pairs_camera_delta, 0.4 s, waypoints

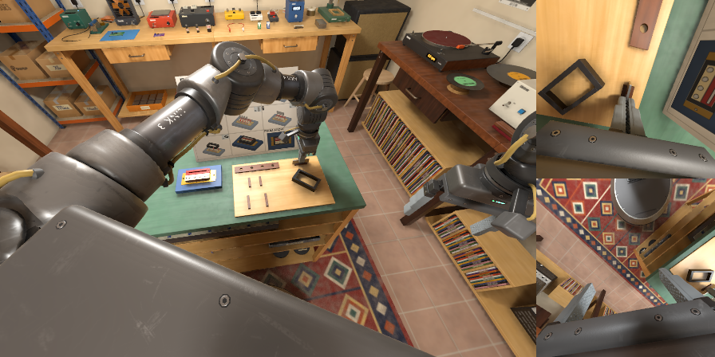R 343 78 384, 0 59 81, -94 -29 21, 110. L 127 -76 742, 0 59 81, -15 -80 58, 3. Base. Head 21 54. Camera 593, 0 -59 -81

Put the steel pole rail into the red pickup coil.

R: position x=+0 y=+0 z=+0 | L: position x=-11 y=-17 z=-27 rotation rx=+0.1 ry=+0.2 rz=+0.2 grip=-3 | base forward=+0 left=+0 turn_left=+0.0 | head pan=-0.2 tilt=+0.0
